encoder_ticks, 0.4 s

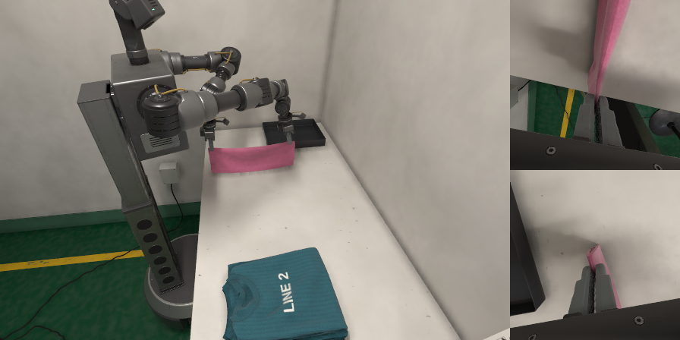R joints 85 -15 -117 37 -67 6 -16, 652 -3 155, 19 -6 -98, -29 -96 1, 4. L joints 88 3 -119 139 -71 -21 26, 269 112 157, -3 1 -100, -29 -96 0, 4. Torso joints 856. Base. Camera 42 -1000 875, 30 73 -61, 92 -40 -3
3018,1872,718,2465,1283,2116,1866,4,3054,2082,699,3632,1244,1814,2342,4,856,0,0,2048

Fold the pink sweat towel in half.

3057,1786,437,2413,1432,2369,2013,0,3078,2143,706,3637,1251,1838,2279,0,856,0,0,2048
